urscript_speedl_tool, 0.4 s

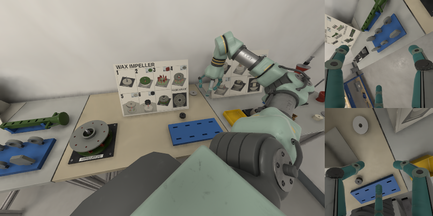R 266 377 521, 0 100 1, 68 1 -73, 75, tips 0 -46 146, 40 23 146, -39 23 146. L -541 248 51, -53 76 38, 84 51 15, 142, tips 0 82 147, 71 -41 147, -71 -41 147. Base. Head -40 46. Camera 518, 0 72 70, 100 0 0

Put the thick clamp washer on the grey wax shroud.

speedl(in_tool([0.086, -0.145, 0.080, -0.01, -0.01, 0.00]), a=5) # right
rq_move(120) # right
set_thumb([0.000, 0.000, 0.000]) # right
set_index([0.000, 0.000, 0.000]) # right
set_middle([0.000, 0.000, 0.000]) # right
speedl(in_tool([0.001, 0.000, 0.000, 0.00, 0.00, 0.00]), a=5) # left
rq_move(0) # left
set_thumb([0.000, 0.000, 0.000]) # left
set_index([0.000, 0.000, 0.000]) # left
set_middle([0.000, 0.000, 0.000]) # left
set_base([0.000, 0.000, 0.000])
set_head([0.00, 0.00])
